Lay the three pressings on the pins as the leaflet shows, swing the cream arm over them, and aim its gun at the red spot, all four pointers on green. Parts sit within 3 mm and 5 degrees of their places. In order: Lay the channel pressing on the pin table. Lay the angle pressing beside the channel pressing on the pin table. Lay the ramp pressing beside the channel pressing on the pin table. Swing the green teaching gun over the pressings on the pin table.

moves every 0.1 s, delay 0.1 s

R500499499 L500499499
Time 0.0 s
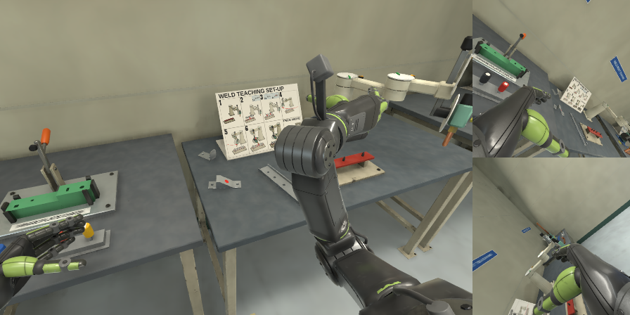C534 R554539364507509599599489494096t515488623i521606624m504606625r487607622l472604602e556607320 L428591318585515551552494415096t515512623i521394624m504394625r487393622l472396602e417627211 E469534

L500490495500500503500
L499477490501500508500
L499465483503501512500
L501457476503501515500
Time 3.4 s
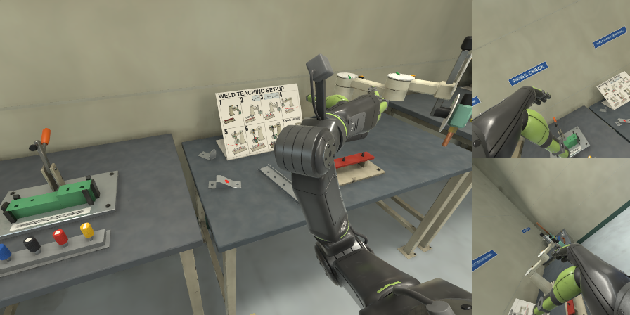C534 R554539364507509599599489494096t515488623i521606624m504606625r487607622l472604602e556607320 L417486289509582557525553419096t515512623i521394624m504394625r487393622l472396602e383526226 E469534

B505494492
B511487484
B516480476
B521474469
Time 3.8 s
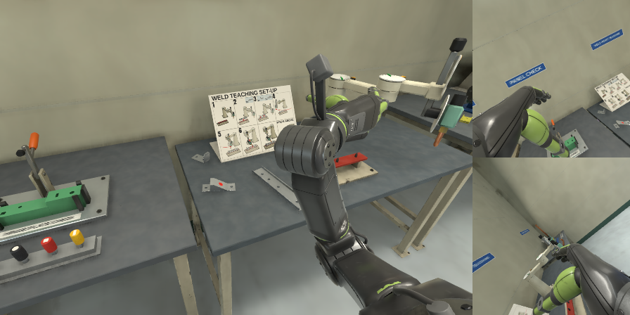C534 R554538364507508599599488494096t515488623i521606624m504606625r487607622l472604602e555607321 L417486289509582557525554419096t515512623i521394624m504394625r487393622l472396602e383526226 E469534

B526468461
B530463455
B533458450
B535454445
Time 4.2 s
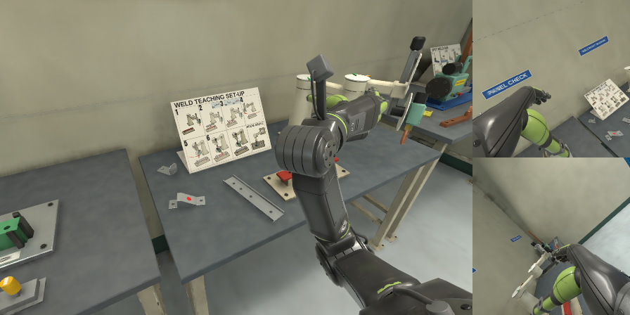C534 R554538364507509599599488494096t515488623i521606624m504606625r487607622l472604602e554607319 L418486289509582557525553419096t515512623i521394624m504394625r487393622l472396602e383525222 E469534

B538450441
B540448438
B541446436
B541446435
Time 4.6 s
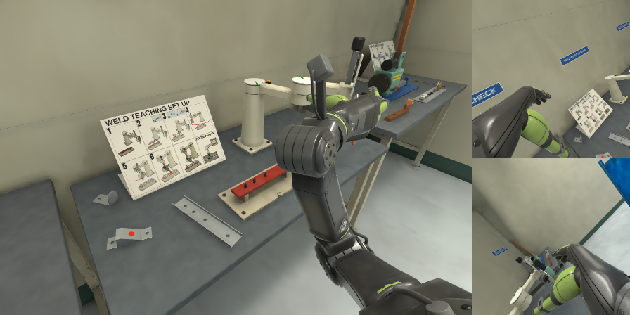C534 R554539364507509599599488494096t515488623i521606624m504606625r487607622l472604602e553607318 L418487289509582557525553419096t515512623i521394624m504394625r487393622l472396602e382525220 E469534

B542445435
B541446436
B540448438
B538451440
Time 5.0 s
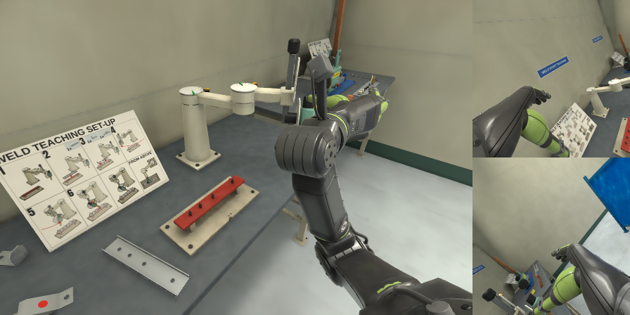C534 R554539364507509599599489494096t515488623i521606624m504606625r487607622l472604602e553607318 L418486288509582556525553419096t515512623i521394624m504394625r487393622l472396602e382525219 E469534

B536453444
B533457449
B530462455
R500498497 B526468461
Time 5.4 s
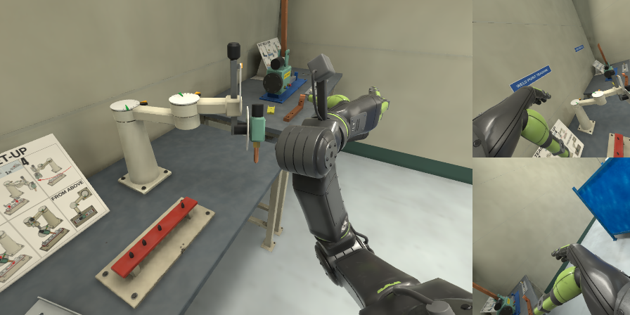C534 R554539363507509599599489494096t515488623i521606624m504606625r487607622l472604602e554607318 L418486288509582556525553419096t515512623i521394624m504394625r487393622l472396602e382525221 E469534

B522473467
B517479474
B512486482
B506493491
